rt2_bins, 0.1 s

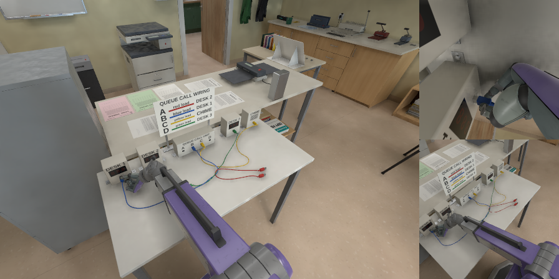R 746 115 43, 69 72 -1, -6 5 -100, 0, tips 16 38 121, 16 59 122, 7 32 70, -8 28 64, -17 31 57. Base. Camera 23 121 828, 60 -45 -66, -60 -80 0

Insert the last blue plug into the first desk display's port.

0 130 127 128 130 131 130 255 128 128 128 129 126 127 128 128 128 128 128 128 128 128 128 128 128 128
